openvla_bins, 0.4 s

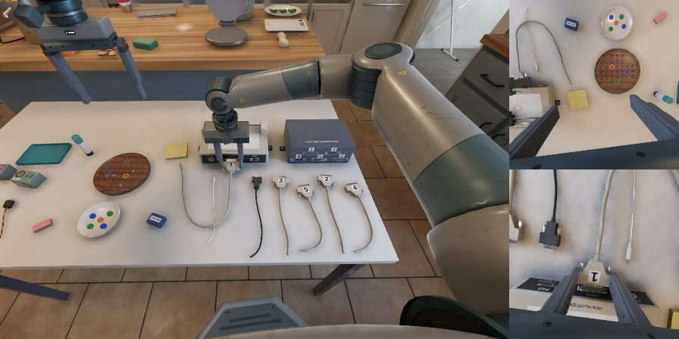R -80 -19 721, 0 63 78, -100 0 0, 54. L -362 -190 543, 0 63 77, -99 9 -8, 128. Camera 581, 0 -63 -78

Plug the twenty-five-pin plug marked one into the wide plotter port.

128 120 134 135 127 128 88 128 128 127 128 128 128 255
